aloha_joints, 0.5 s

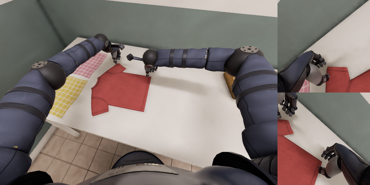R joints 85 27 -102 91 -133 75 -87, 620 -110 55, 0 0 -100, 95 -30 0, 32, tips 15 23 124, 21 70 125, 4 71 125, -13 71 122, -28 73 109. L joints 79 10 -89 37 77 -45 12, 767 91 51, -1 0 -100, -95 32 0, 31, tips 15 -24 124, 21 -70 125, 4 -70 125, -13 -70 122, -28 -73 109. Torso joints 659. Base. Head -5 55. Camera 122 -6 559, 57 -5 -82, -9 -100 0
[1.380, 0.171, -1.547, 0.641, 1.339, -0.783, 0.213, 0.33, 0.015, -0.024, 0.124, 0.021, -0.070, 0.125, 0.004, -0.070, 0.125, -0.013, -0.070, 0.122, -0.028, -0.073, 0.109, 1.479, 0.470, -1.775, 1.588, -2.325, 1.301, -1.524, 0.33, 0.015, 0.023, 0.124, 0.021, 0.070, 0.125, 0.004, 0.071, 0.125, -0.013, 0.071, 0.122, -0.028, 0.073, 0.109, 0.659, 0.000, 0.000, 0.000, -0.086, 0.959]

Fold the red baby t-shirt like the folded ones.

[1.355, 0.108, -1.527, 0.523, 1.357, -0.759, 0.149, 0.33, 0.015, -0.023, 0.124, 0.021, -0.070, 0.125, 0.004, -0.070, 0.125, -0.013, -0.070, 0.122, -0.028, -0.073, 0.109, 1.450, 0.443, -1.785, 1.543, -2.348, 1.277, -1.511, 0.34, 0.015, 0.023, 0.124, 0.021, 0.071, 0.125, 0.004, 0.071, 0.125, -0.013, 0.071, 0.122, -0.028, 0.073, 0.109, 0.659, 0.000, 0.000, 0.000, -0.088, 0.959]
